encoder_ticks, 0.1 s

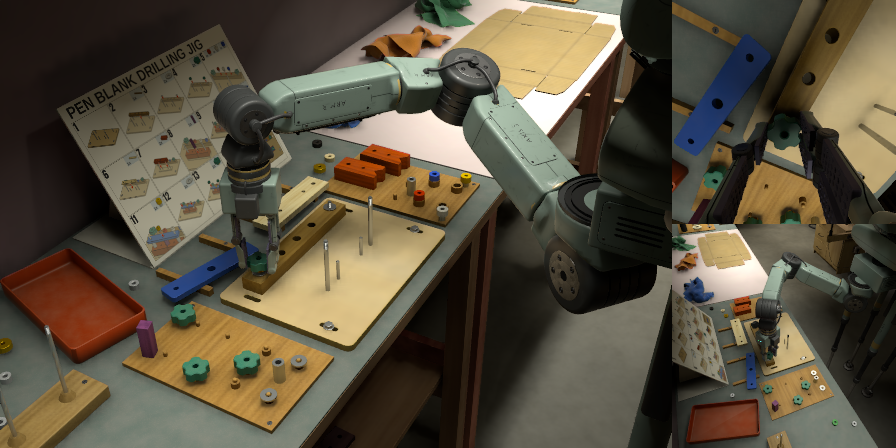R joints 39 110 -83 97 -69 94 124, 716 113 917, 0 0 -100, -90 -44 0, 34. Torso joints 583. Base. Camera 58 920 1668, 44 -70 -56, -86 -52 -3
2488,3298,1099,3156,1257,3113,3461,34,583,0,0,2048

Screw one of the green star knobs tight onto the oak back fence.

2489,3296,1099,3159,1256,3111,3456,45,582,0,0,2048
